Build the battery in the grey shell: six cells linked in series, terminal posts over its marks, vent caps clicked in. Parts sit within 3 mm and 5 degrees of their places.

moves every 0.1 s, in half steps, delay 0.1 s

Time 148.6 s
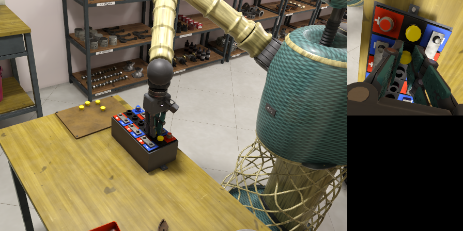C535 R500674484499600498423498436018e507569594

R500506500e497506501
R500502500
hold
R501502498
hold
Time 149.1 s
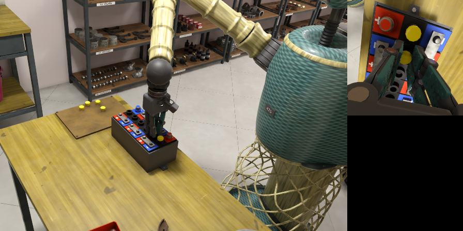C535 R500674484500600499423499436017e507569594

R500500500
hold
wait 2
R500500500500500500510
R500500500500500500508
hold
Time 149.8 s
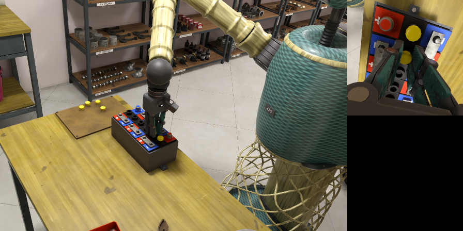C535 R500674484500600498423499436022e507569595

hold
hold
hold
R499470502
R491442508e515482522
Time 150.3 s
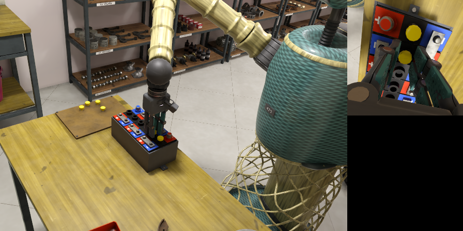C535 R500672484500600499423499436026e508568595

R467444537e515492550
R443466566e513508570
R431484580e512518576
R427494582e511524573
R428498581e509524568
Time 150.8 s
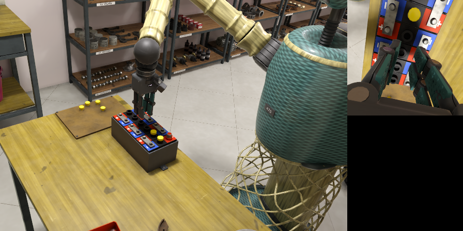C535 R485663501500600498423499436026e512570613

R428502581e510526563
R427508582e510528559
R429512583e510530554
R431514580e509528549
R431518580e507530543
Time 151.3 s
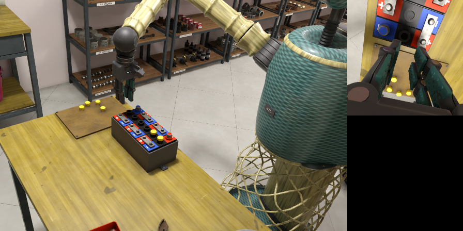C535 R465665523500600498423499436026e514578630

R430526577e504532537
R431536576e502534533
R435548573e500534528
R443560566e497536521
R456576553e492540514
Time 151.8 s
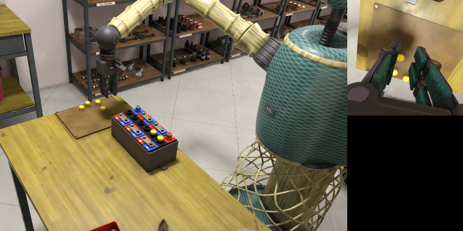C535 R446676544500600498423499436026e515588639

R466582538e488538505
R481574521e488530497
R494554506e490520497
R500524500
R503506499
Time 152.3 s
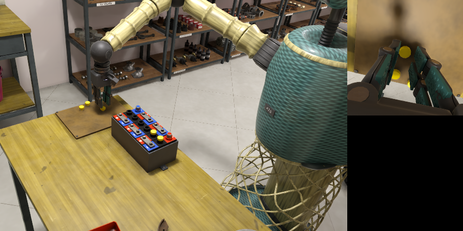C535 R441693550500600499423499436026e512595639

hold
hold
R499510497500500500503
R501522498
R501524498
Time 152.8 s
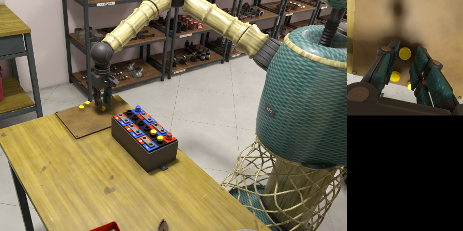C535 R441695550499600499423499436029e512596638

R500516500
R500508500
hold
hold
hold
R501498498500500500471
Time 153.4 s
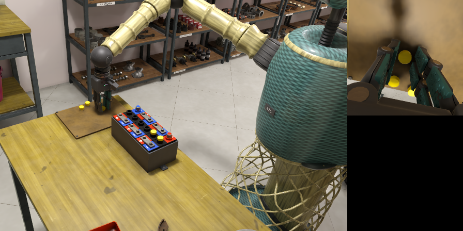C535 R441698550499600499423499436029e511596638

hold
hold
hold
hold
hold
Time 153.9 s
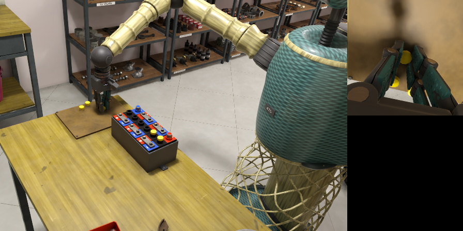C535 R441698550500600499423499436017e511596638

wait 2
R503478499
R504454498e509488508
R510430487e512478507
R520418477e512468500
R534418462e510462494
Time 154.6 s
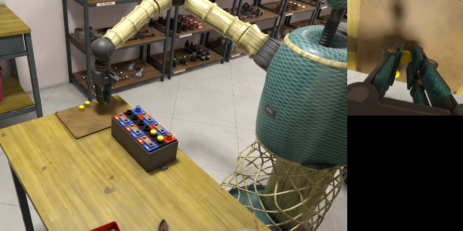C535 R443684547499600498423498436017e514591639

R546428448e506462485
R554442439e503464479
R560458433e500468472
R563468428e496470467
R566474425500500500500e493472464
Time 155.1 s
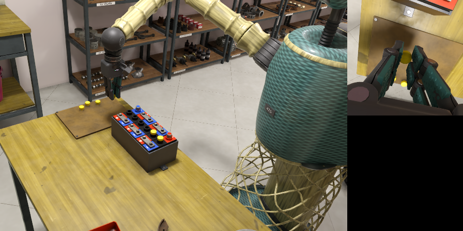C535 R458670531499600499423499436017e514582633

R566480425e492472458
R566488425e491474456
R566492425e490476450
R567494423e489478447
R566498425e488478445
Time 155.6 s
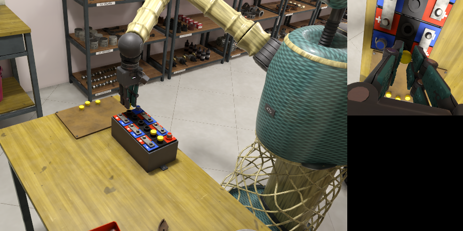C535 R477667510499600499423499436017e512574620

R565500427e488480440
R565506427e489482438
R559512435e490486441
R539516456e491494456
R521518475e492502477
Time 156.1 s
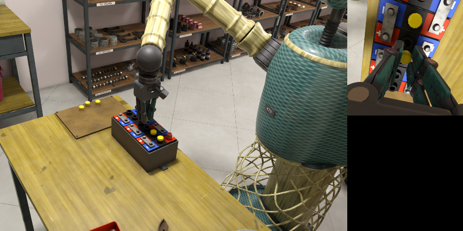C535 R493669493499600499423499436017e509569604

R509514492e495506493
Re498504499
R500500500
hold
hold
R500504500
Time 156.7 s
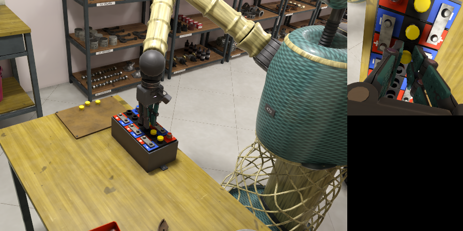C535 R494671492499600499423499436017e509570603

R500508500
R500512500
R500514500
R501514498
R501514498
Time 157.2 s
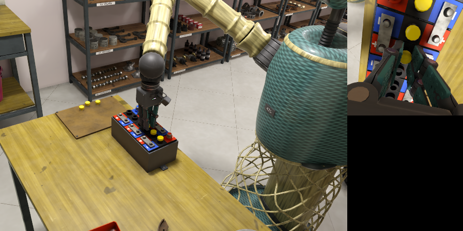C535 R493673492500600499423499436017e508571603

R500520500
R500526500e492514498
R500534500e490518494
R500540500e489518491
Re491516492
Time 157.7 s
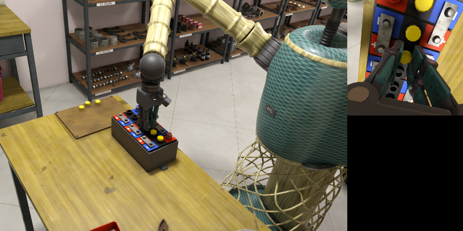C535 R493674492499600498423498436017e508572602

R500536500
R500522500
R500506500
R501504498
hold
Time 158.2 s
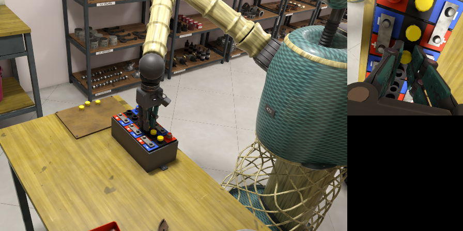C535 R493674492500600499423499436017e508571602

R501502498
hold
R500500500
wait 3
R501500498500500500510
R501500498500500500508
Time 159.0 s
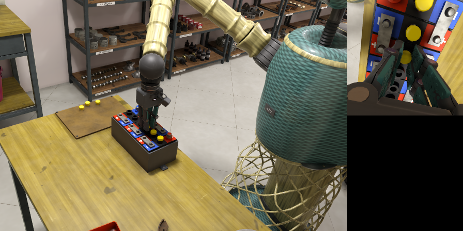C535 R493674492500600499423499436017e508571603

hold
hold
R500500500
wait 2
R499474502
R492452509e514484515
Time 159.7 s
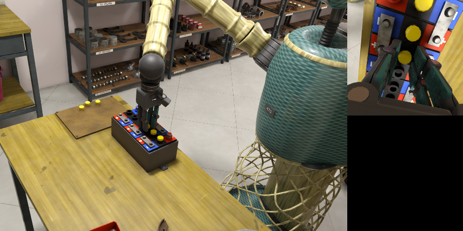C535 R493673492500600499423499436025e509570603

R470456536502502501500e514496540
R446476561e512512560
R434490575e511520569
R434496578500502500500e512522567
R437498577500502500500e512522563
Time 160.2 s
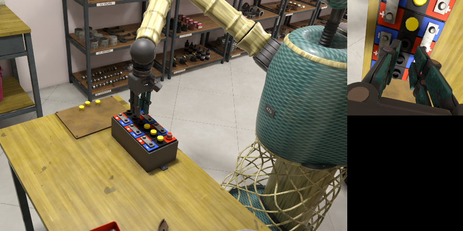C535 R481665505499600499422499437025e512573618

R435500576e512522555
R435504576e512522551
R435506576502502501500e511524548
R436508574e510526543
R436510574502502501500e509524540
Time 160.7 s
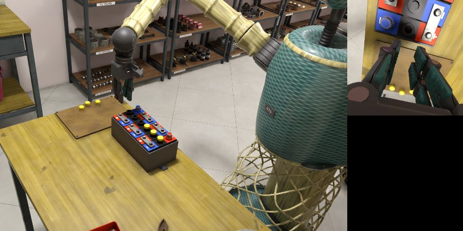C535 R462666529499600499421499438025e515580633

R435516576e507526536
R436520574500502500500e507524532
R437526572e505528528
R439532569e502530524
R443544566e499530518
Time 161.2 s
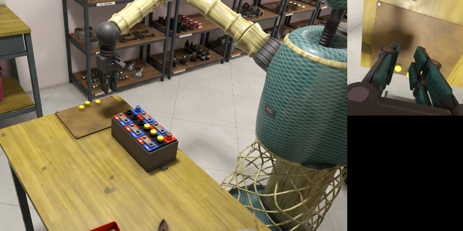C535 R445672547500600498420499440025e517587641

R449554561502502501500e495532513
R458566549e492534509
R470572536e489534503
R485564519
R494546506
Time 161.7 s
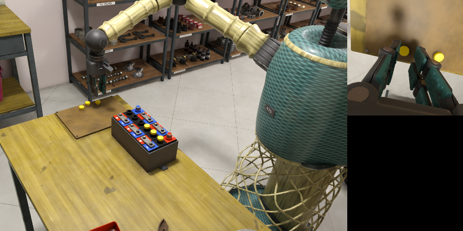C535 R434689561500600499420500440025e514596643

R501520498
R504504498499502502500
hold
hold
R501510498500500500504
